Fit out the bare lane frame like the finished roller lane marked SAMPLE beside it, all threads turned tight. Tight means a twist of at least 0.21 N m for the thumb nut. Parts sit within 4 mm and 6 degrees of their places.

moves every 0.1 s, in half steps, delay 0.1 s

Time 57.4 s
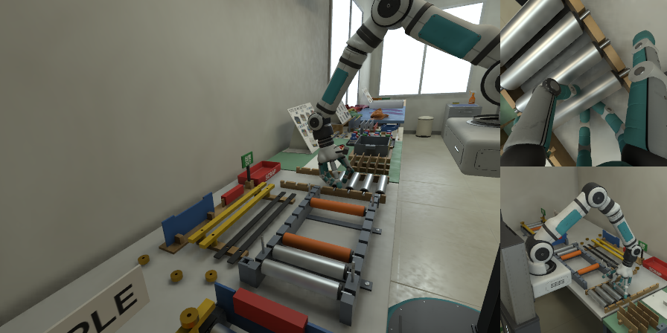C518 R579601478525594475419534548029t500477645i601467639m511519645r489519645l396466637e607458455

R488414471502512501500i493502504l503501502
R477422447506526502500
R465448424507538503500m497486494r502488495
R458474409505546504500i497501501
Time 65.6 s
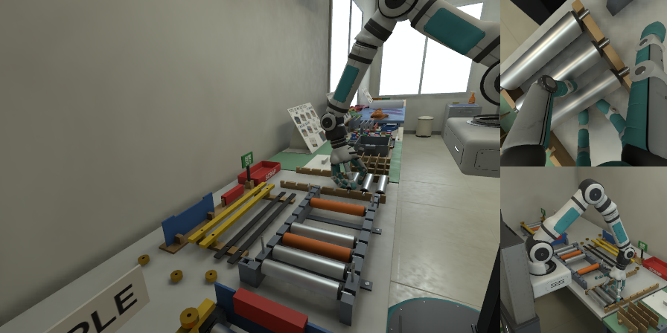C518 R590602472525594475420534549044t500470647i610464632m518524647r482524646l394465635e611454453

Rl494498495
Ri504499496
Rt500502500i503499497m498498500l497499497
Rt500505500m496495500r502497501
Rt500505500
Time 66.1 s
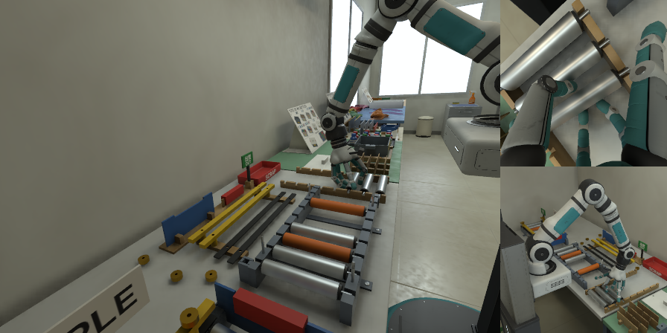C518 R590602472524594475420534549044t500470647i610464632m518524647r482524646l389464631e611454453

Rt500505500r503496500
Rt500503499m498497499r502498499
Rt500509496i500500499m495493496r505494497l501500500
Rt500514492i497501502m492488493r507490494l504501503
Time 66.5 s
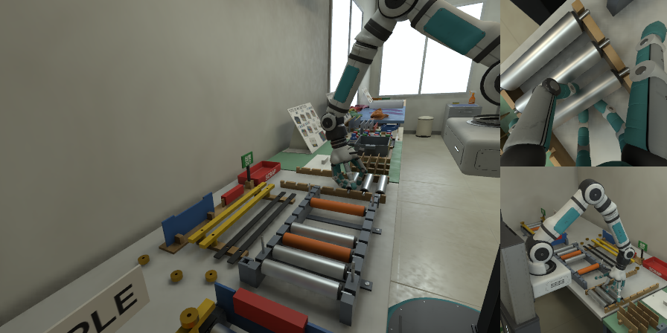C518 R590602472524594475420534549035t500475647i610464632m515520647r485521647l389464631e611454453

Rt500513494i495502504m493489494l506502505
R503494499i495502504l505502504
R501470498t500513494i497501502m495489495r504490496l505502504
R497444492500504500500i499500501l504502503
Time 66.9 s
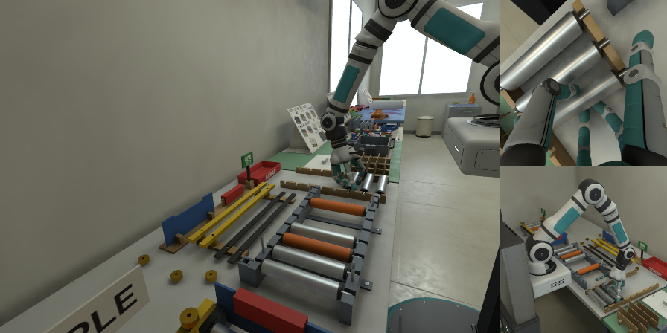C518 R590601472525594475420534549030t500477646i602467639m512519646r488520645l396465636e611454453

R482428471501518503500t500512494r502491496
R468426447503534503500i501499499m497490495r501491496
R454444429503544503500t500511495m498490496r500492497l498499499
R447466419503552503500t500510495
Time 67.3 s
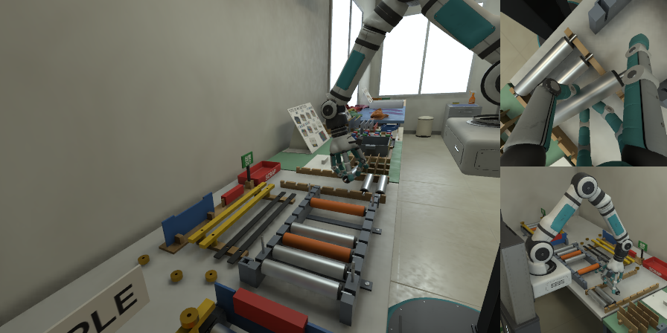C518 R586588466520594474426532559030t500477646i599468641m512519646r488519645l403468642e616445445

R444478416500556504500
R444480416498556504500t500510495m499491497r500493498l499500499
R445480414497556503500r499493498
R445480414495556502500m500491497l501501501
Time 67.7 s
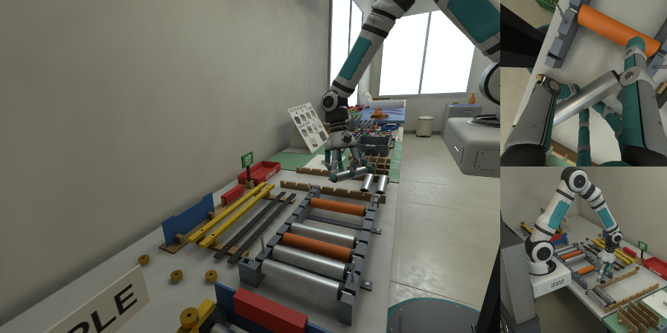C518 R574583448507595470453530583030t500476646i596468642m512519646r487519646l401467640e618439435

R445480414492556503500l503501502
R444480416490554502500t500509496l503501502
R444480416488554502500m500492497r499494498l500500499
R444480416485554500500m501492497r498494498l500500499
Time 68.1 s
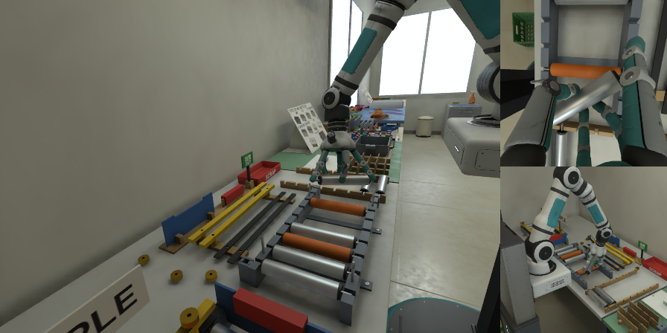C518 R561579430493594466489533594030t500476646i596468642m513519646r487519646l403469642e618436427

R445480414483554499500l501500501
R444482416483554499500t500509496m501492498l505502503
R447496419482552501500l504501502
R453514426482546501500t500510495l500500499
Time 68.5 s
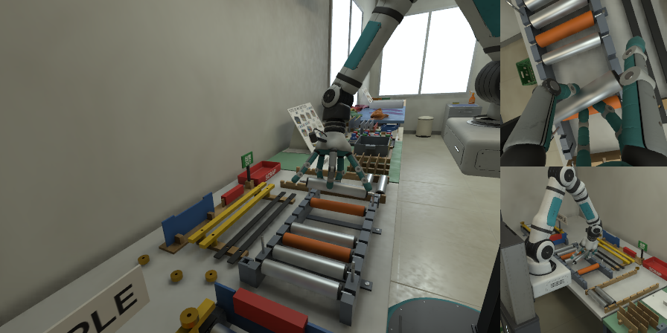C518 R549575411479590462526542587031t500476646i596468642m513518646r486519646l404469642e618435419

R470548453487530499500t500509496l501500500
R487574479494514500500m500493497l503501501
R497572497
R502552501t500508496r498494498l504501502
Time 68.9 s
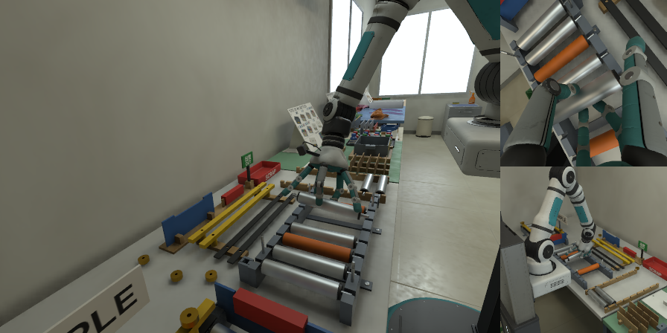C518 R541584400471587460545549575031t500476646i596468642m514518647r486519646l407470643e608441417

R504526502
R504508502t500509495
Rt500511495m500492497r499493498
Rt500512494m499491496r500492497
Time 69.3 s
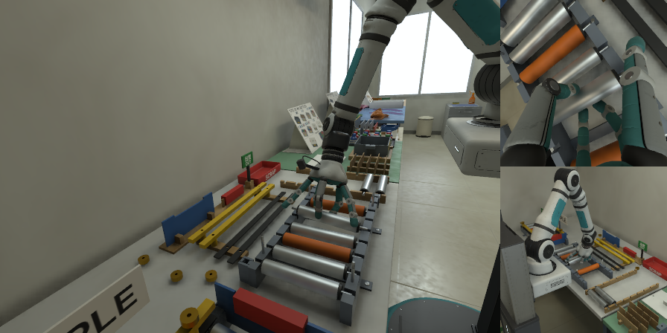C518 R541592400471587460545549575031t500476646i596468642m514518646r486519646l411471645e603445418

R502500501498500499500t500513494m498489496r501491497
R502508501495498496500
R503518503494496493500
R503526503496496494500
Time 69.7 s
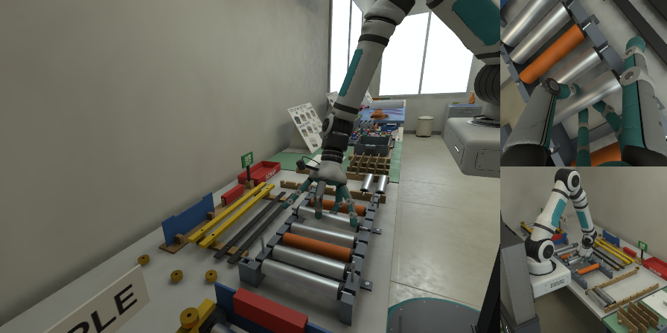C518 R541593400472587459545550574031t500476646i596468642m514518646r486518646l411471645e602446418

R504524502
R502514501t500511494m499491496r500493497
Rt500511495m500491496r499494498
Rt500511495m500492497
